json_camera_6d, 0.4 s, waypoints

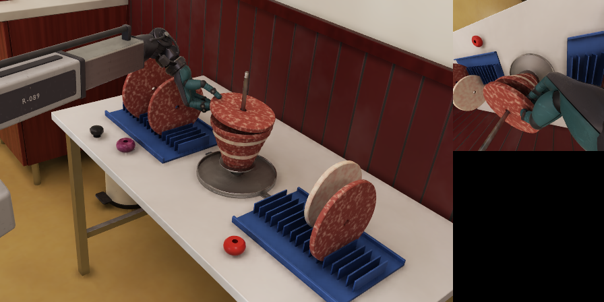R -30 -142 1507, 96 28 -10, -21 88 43, 13, tips 14 34 122, 17 62 122, 5 61 123, -12 58 119, -27 74 108. Base. Camera 886, 7 -85 -52
{"arm": {"position": [-0.030, -0.142, 1.507], "rotation": [-0.204, 0.388, -0.899, -0.210, 0.879, 0.428], "gripper": 0.013, "thumb": [0.014, 0.034, 0.122], "index": [0.017, 0.062, 0.122], "middle": [0.005, 0.061, 0.123], "ring": [-0.012, 0.058, 0.119], "little": [-0.027, 0.074, 0.108]}, "base": [0.000, 0.000, 0.000]}

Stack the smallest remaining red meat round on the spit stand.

{"arm": {"position": [-0.048, -0.138, 1.514], "rotation": [-0.207, 0.386, -0.899, -0.293, 0.852, 0.433], "gripper": 0.030, "thumb": [0.015, 0.026, 0.121], "index": [0.018, 0.076, 0.122], "middle": [0.004, 0.068, 0.122], "ring": [-0.012, 0.068, 0.120], "little": [-0.027, 0.082, 0.107]}, "base": [0.000, 0.001, 0.000]}
